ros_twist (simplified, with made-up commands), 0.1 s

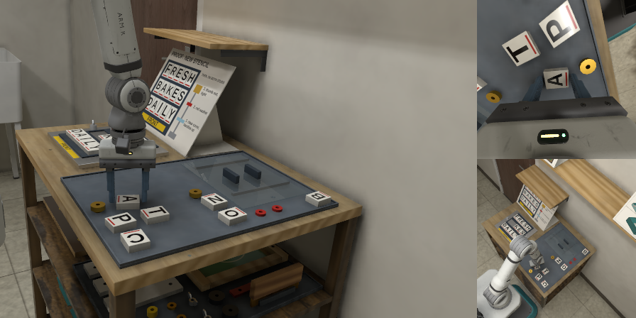R 422 13 28, 0 0 -100, -90 43 0, 56. Base. Camera 72 -747 434, 61 71 -35, 78 -62 9

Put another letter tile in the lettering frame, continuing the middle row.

twist: {linear: {x: 0.000, y: 0.000, z: 0.000}, angular: {x: 0.00, y: 0.00, z: 0.00}}
gripper: {position: 0.039}
cmd_vel: {linear: {x: 0.000, y: 0.000}, angular: {z: 0.00}}
